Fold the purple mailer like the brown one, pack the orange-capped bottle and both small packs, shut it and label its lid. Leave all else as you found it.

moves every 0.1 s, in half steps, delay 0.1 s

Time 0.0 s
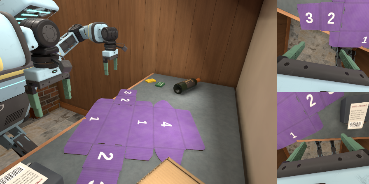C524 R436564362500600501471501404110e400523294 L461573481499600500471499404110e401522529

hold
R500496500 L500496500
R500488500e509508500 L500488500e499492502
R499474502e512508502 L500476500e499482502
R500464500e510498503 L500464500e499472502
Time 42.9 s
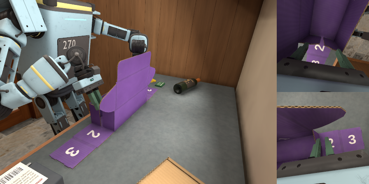C524 R461583384534593483456500410009e380562359 L500588475499600500410499544087e496528551

R442522403513500530500e431416438
R444528404511500525500
R445538405512500523500
R450540405511500522500
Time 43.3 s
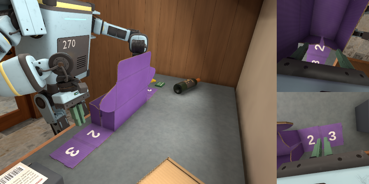C524 R448589364515599493456500410009e366546349 L500588475499600500410499544087e496528551

R451540404509500521491
R451540404509500521500
R462532426507500516500
R481516464
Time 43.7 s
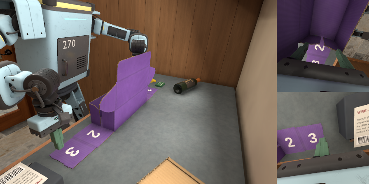C524 R438597345501600501456501410000e360538346 L500588475499600500410499544087e496528551

hold
hold
hold
R503500499499500502500
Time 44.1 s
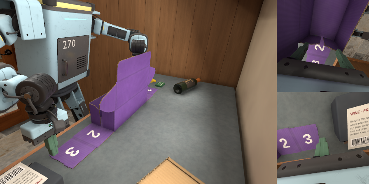C524 R437597344501600500456501410000e360538346 L500588475499600500410499544087e496528551

hold
hold
hold
R486548508500504500500
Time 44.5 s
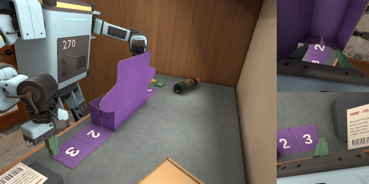C524 R438597344500600500456500410000e361538346 L500588475499600500410499544087e496528551

R474590513500506500500
R480584512
R497550505
R508524511 L498520503
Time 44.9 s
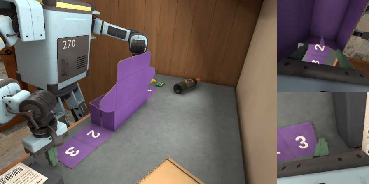C524 R434612346500600500454500411000e358544349 L500588475499600500410499544087e496528551

R511506518 L500520504
R509490517 L499520506
R506476510 L501520507
R507460508504500497500
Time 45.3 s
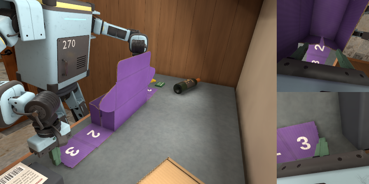C524 R435611348500600500454500411000e359545349 L500588475499600500410499544087e496528552

R508452514510500494500 L502520508
R512450520525500489500
R514452528540500481500e476492502
R519458536550500476500e472512514
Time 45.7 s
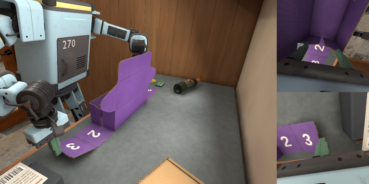C524 R437601351508598516454518413000e356541348 L500588476499600500410499544087e496528552

R522464542555500471500e477528521
R525470549556500470500e486544529
R526482551554500473500
R525508541541500480500
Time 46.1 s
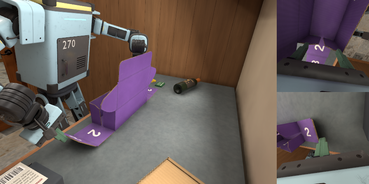C524 R441594361527581552462558428000e353549354 L500588476499600500410499544087e496528552

R521534532528500486500
R517538530517500491500
R519526536
R518500533
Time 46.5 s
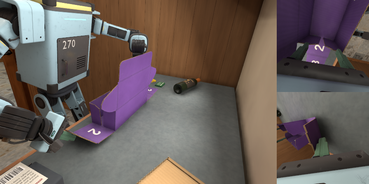C524 R445600367533571562467570437000e355556358 L500588476499600500410499544087e496528552

R518472533500500500500 L500520504
R521450540
R525440549502500501520
R529446555
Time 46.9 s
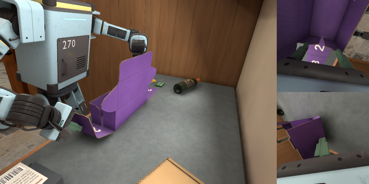C524 R449591375533571562467570437000e356555357 L500588476499600500410499544087e496528552

R533458560501500498540
R534476565501500498530
R537490569500500500538
R537500569
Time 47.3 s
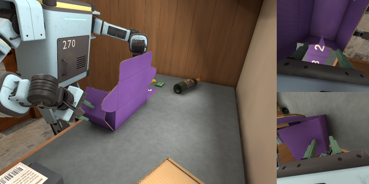C524 R456585389533571563467571437055e362558357 L500588476499600500410499544087e496528552

R535504563
R521504540
hold
hold
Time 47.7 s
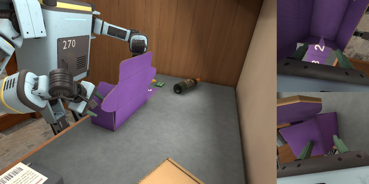C524 R461585398533571563467571437064e367561359 L500588476499600500410499544087e496528552

hold
R512506520493500505500 L501520507
R521510537483500509492
R521514532477500512500
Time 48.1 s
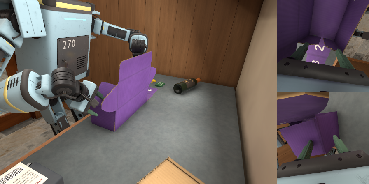C524 R463586401531575559465566434061e371562359 L500588476499600500410499544087e496528552

R513520521474500513500
R507528513472500514505
R504530509472500514504
R504532505471500516500
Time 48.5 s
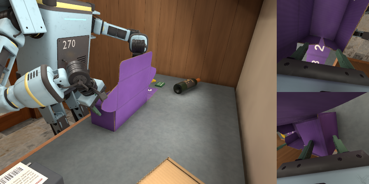C524 R464591405522588542460548422060e381562359 L500588476499600500410499544087e496528552

R503536499471500516495
R500538496470500517500
R498536495468500516492
R497536494465500517500
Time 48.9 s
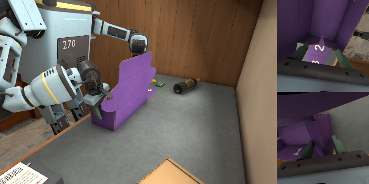C524 R464598404511597521455524414047e390564361 L500588476499600500410499544087e496528552

R498534492467502518491
R497530489473502515500
R495526488481500510485
R496516491
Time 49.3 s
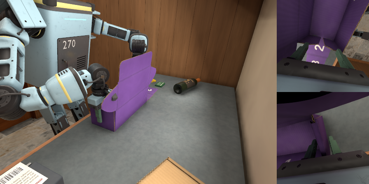C524 R464604403502600502454503411028e397565364 L500588476499600500410499544087e496528552

R493512487495500504472
R493512487
R492512486
R493512484
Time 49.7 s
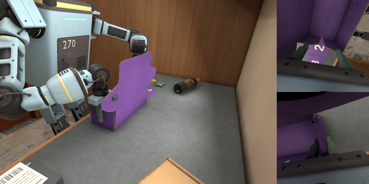C524 R464604402502600503454503411024e396565364 L500588476499600500410499544087e496528552

R493512484
R493512484
R492514486
hold
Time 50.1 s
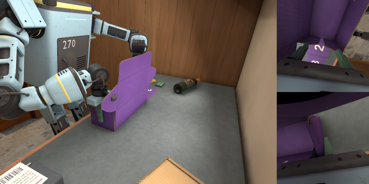C524 R463604401501600500454501411009e396564363 L500588476499600500410499544087e496528552

hold
hold
R497516496500500500497
R499520497
R499526497
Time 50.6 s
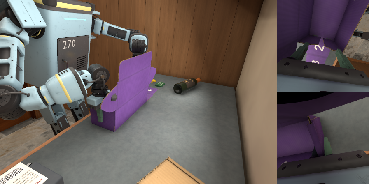C524 R463604401501600500454500411009e396564363 L500588476499600500410499544087e496528552

R499534497502502501509
R499540497
R499530497
R499530497
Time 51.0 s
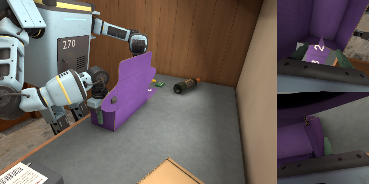C524 R463606401501600500454500411010e395565364 L500588476499600500410499544087e496528552

R498534499
hold
R498530499
R498518499
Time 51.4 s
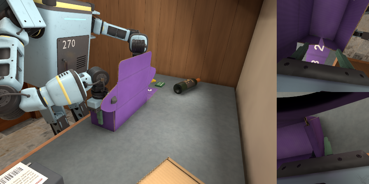C524 R463607401501600500454500411010e395565364 L500588476498600500410499544087e496528552

R498506499501500503500
R498504499
hold
hold
L509484525
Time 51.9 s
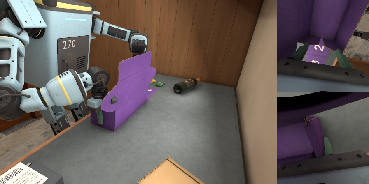C524 R463606401500600500454500411010e396565364 L500588476499600500410499544087e496528552

L516454548
R499504497 L527458575
L532490598501500498494e479478591
L538514613500488500500e468486597
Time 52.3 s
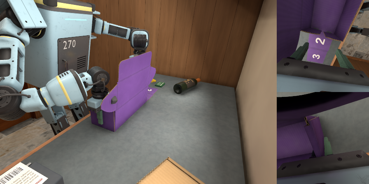C524 R463606400500600500454500411010e396565364 L504581488500600500410499544087e494523567

L542518609500476500481
L540522591500458500500
L538526572500444500487
L531530554499438502500
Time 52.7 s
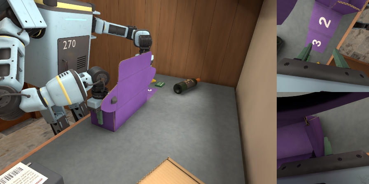C524 R463606400500600500454500411010e395565364 L513585509500600500402500522061e487522582

L529528542500436500486
L527526534500436500500
L529526530500436500486
L527526529500436500500e494504506
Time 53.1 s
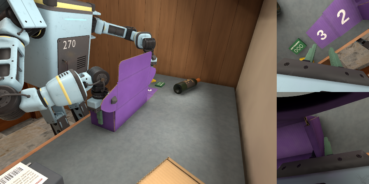C524 R463606400500600500454500411010e395565364 L519590518500600500403500474034e484525586

L526526528500436500487e494502506
L525524530500436500500
L525526530499436502486
L526526531499436502500
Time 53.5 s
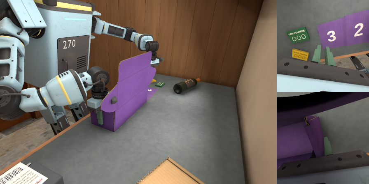C524 R463606400500600500454500411010e395565364 L525595525500600500426500433007e483526587

L526524528500440500500
L515516518500462500500
hold
hold
